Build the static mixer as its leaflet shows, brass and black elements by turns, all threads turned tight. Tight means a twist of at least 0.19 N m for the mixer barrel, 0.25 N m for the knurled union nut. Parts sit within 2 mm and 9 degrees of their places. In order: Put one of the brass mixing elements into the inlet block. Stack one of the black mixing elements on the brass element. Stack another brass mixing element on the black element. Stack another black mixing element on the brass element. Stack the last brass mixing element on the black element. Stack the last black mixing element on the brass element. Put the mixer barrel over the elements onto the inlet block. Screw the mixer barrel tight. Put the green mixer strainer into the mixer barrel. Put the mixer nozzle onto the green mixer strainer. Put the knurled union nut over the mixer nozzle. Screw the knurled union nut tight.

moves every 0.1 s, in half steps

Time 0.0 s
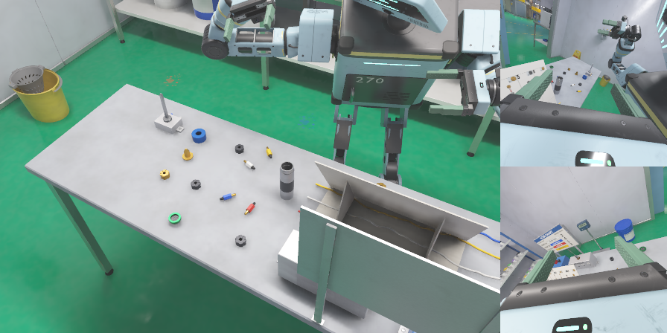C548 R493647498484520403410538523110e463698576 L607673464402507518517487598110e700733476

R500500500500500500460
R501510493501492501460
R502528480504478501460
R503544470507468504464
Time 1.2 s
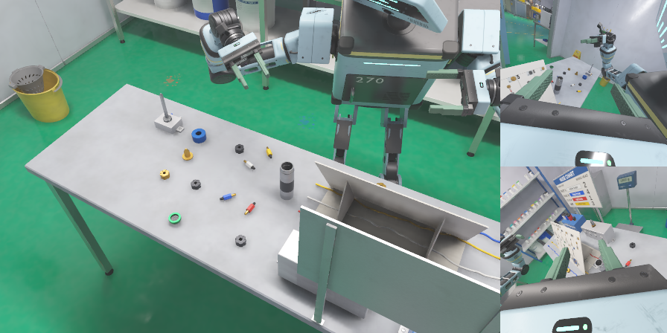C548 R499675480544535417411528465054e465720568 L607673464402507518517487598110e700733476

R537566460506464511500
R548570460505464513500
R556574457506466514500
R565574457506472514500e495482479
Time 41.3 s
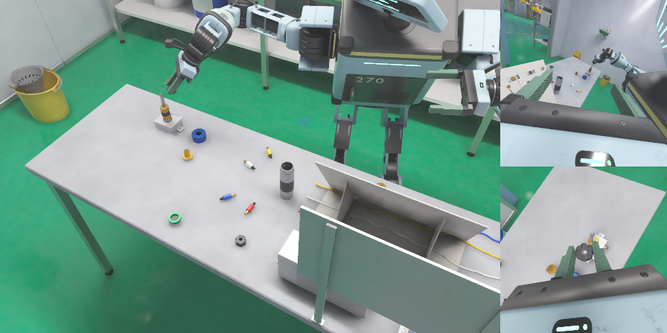C548 R420723547435575487480500598031e484697623 L607673464402507518517487598110e700733476

R486490542500494500500
R492496520
R497500506
hold
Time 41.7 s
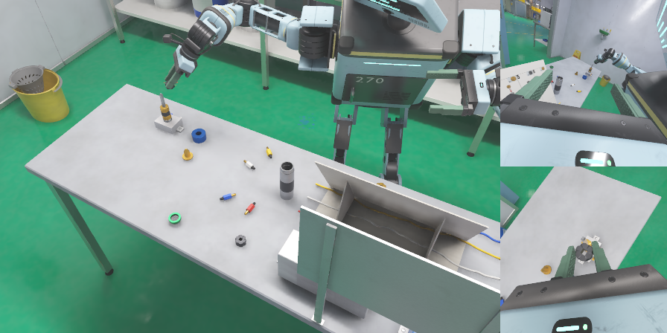C548 R418723551436575485478500598031e487697627 L607673464402507518517487598110e700733476

hold
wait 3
R481500496
R463500490
R457504487
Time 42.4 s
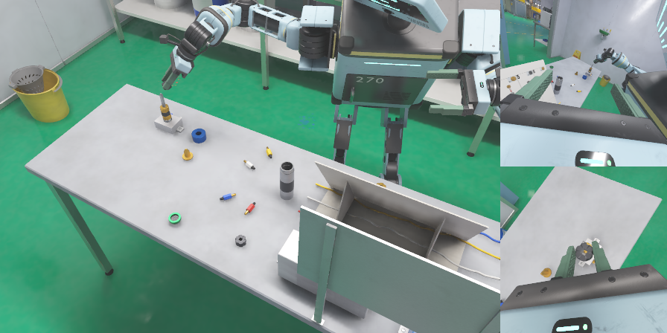C548 R414723550436575485478500598031e485697625 L607673464402507518517487598110e700733476

R461508489
R477514495
R493520499
R499524501e501510501
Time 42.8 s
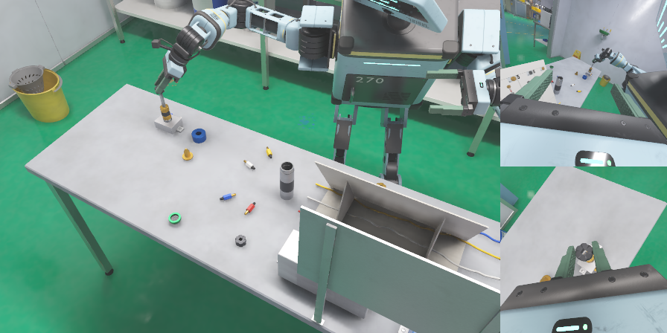C548 R409726548436575486478500598031e483697622 L607673464402507518517487598110e700733476

R500526500
R500532500
R500540500
R500546500
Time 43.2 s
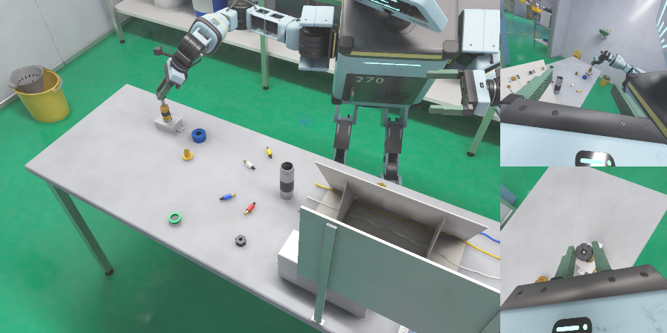C548 R409734548436575485478500598031e483698623 L607673464402507518517487598110e700733476

R500548500
R500540500e501508501
R499526499500500500523e500508500
R499514501e500504500
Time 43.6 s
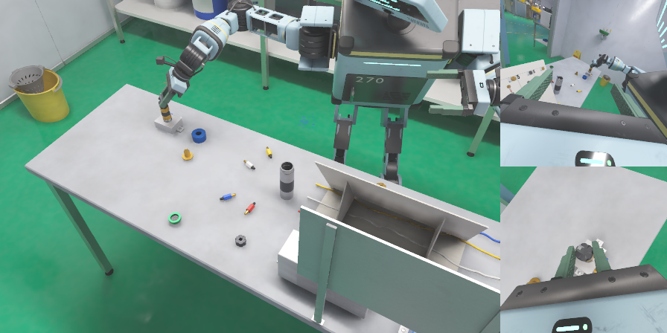C548 R409742548436575485478500598034e484699623 L607673464402507518517487598110e700733476

Re501504501
R500500500
hold
hold
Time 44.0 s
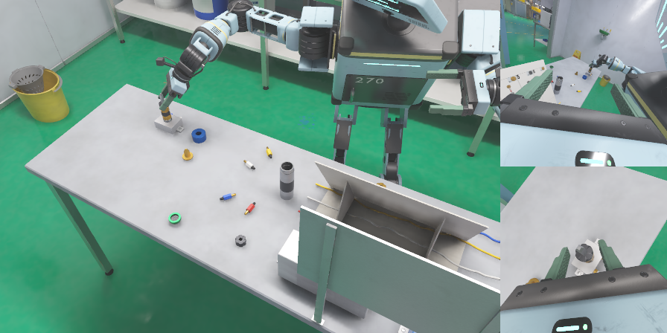C548 R409742548436575485478500598054e484700623 L607673464402507518517487598110e700733476

hold
R514484502
R530466506
R547450503500498500500
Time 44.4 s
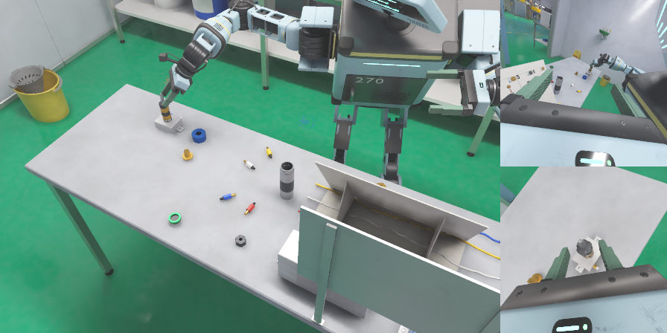C548 R413738549436575485478500598054e485699624 L607673464402507518517487598110e700733476

R558440494500494500500
R564440469500486500500e504496504
R567446445501478499500e491496492
R571454427501470499500e482494484
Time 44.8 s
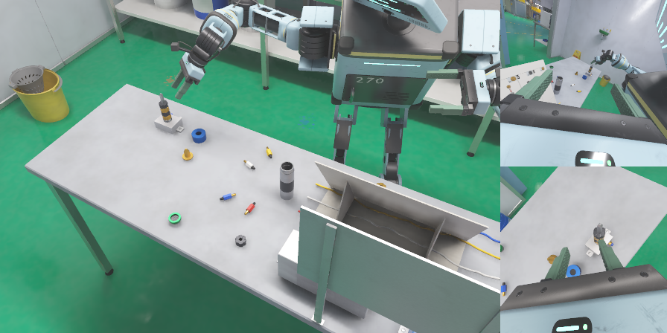C548 R428725541438575478466500594054e486697626 L607673464402507518517487598110e700733476

R569464420501468499500e474498473
R570470415500466500500
R570476415500464500500
R573478415500462497500
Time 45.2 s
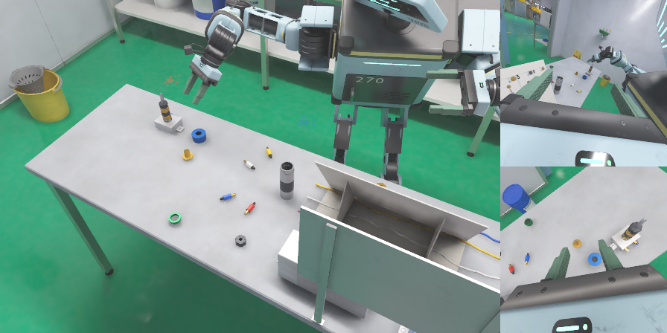C548 R443719522446576463442499582054e480696619 L607673464402507518517487598110e700733476

R576482415500462497500e466498452
R578486416500462500500e465500446
R578488419500462500500e467498445
R582492421501460499500e467500439
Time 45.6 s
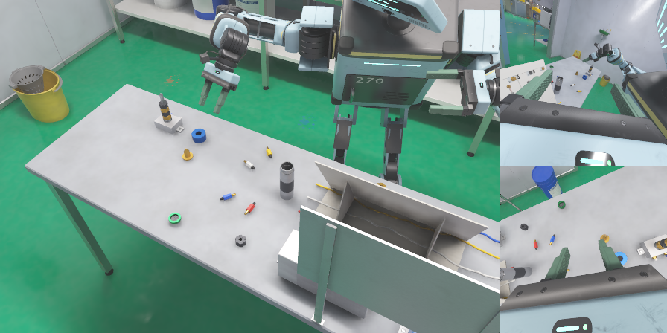C548 R461716504460576449421499562054e472695607 L607673464402507518517487598110e700733476

R583494422500460497500
R586498425500460500500
R589500427500460500500
R590502433500460500500
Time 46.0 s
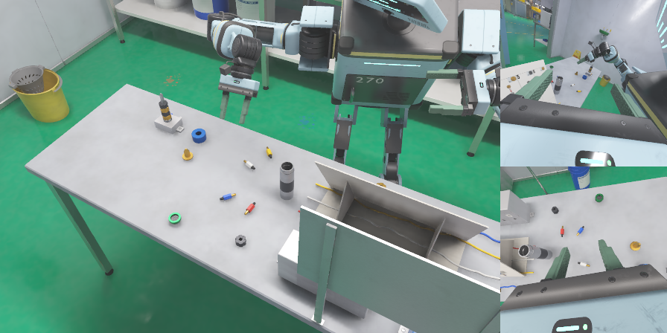C548 R480715488477577440406499535054e466694592 L607673464402507518517487598110e700733476

R594506437501460499500
R597510440501460499500
R598510441500460500500
R600514448500460500500
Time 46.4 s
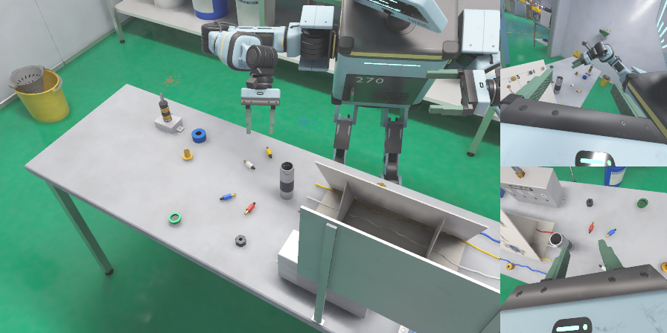C548 R501717475496577437400499505054e463694575 L607673464402507518517487598110e700733476

R602516452500460500500
R603520457501460499500e500500421
R605522461501462499500e505498418
R604524468500462500500
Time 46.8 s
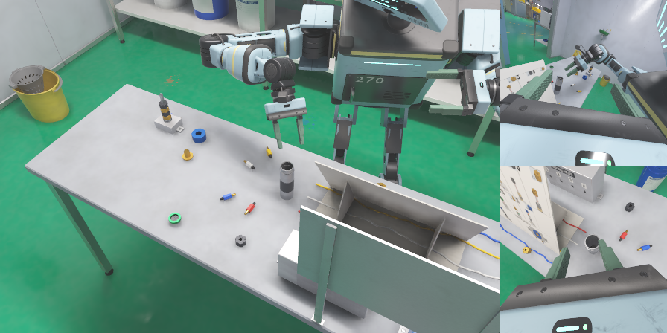C548 R524722466515578439403500476054e463694556 L607673464402507518517487598110e700732476

R605528472500462500500
R604528476500464500500
R605532481500466500500
R606536486500466500500e527512424
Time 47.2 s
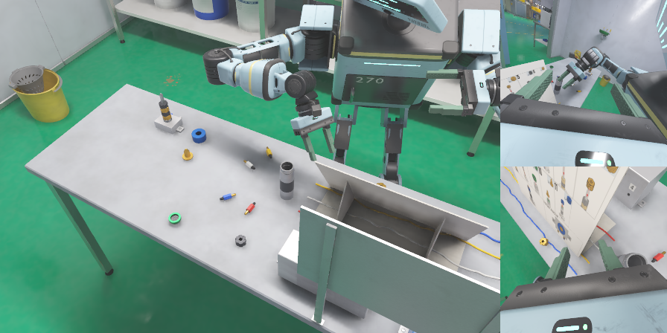C548 R547729461531578446413499450054e467697538 L607673464402507518517487598110e700733476

R604540490501466499500e534512425
R602540493500468500500e537520428
R602544499500468500500e545526428
R598548503500470500500e547528435
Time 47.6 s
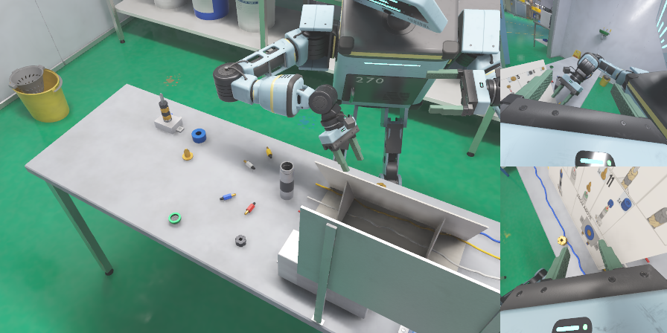C548 R570738460543579455428500431054e476701521 L607673464402507518517487598110e700733476

R596552505500470500500e549530439
R587552507500474500500e546530447
R575550510500476500500
R554540506500482500500
